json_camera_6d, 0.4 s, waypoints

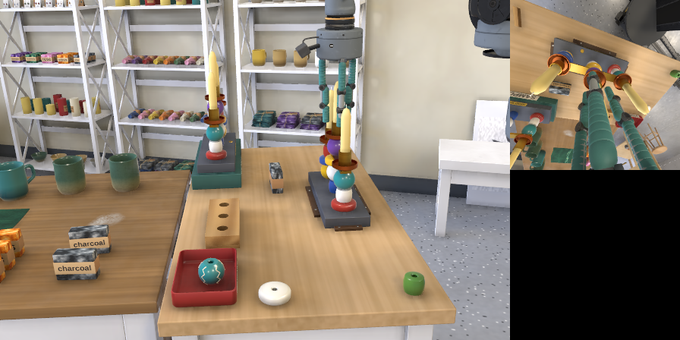R 191 -121 1197, 3 94 35, 88 14 -45, 42. Base. Camera 519, -3 -94 -35
{"arm": {"position": [0.191, -0.121, 1.197], "rotation": [0.473, -0.322, 0.820, 0.880, 0.136, -0.454], "gripper": 0.042}, "base": [0.000, 0.000, 0.000]}

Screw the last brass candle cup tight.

{"arm": {"position": [0.187, -0.208, 1.163], "rotation": [0.473, -0.321, 0.820, 0.880, 0.135, -0.455], "gripper": 0.042}, "base": [0.000, 0.000, 0.000]}
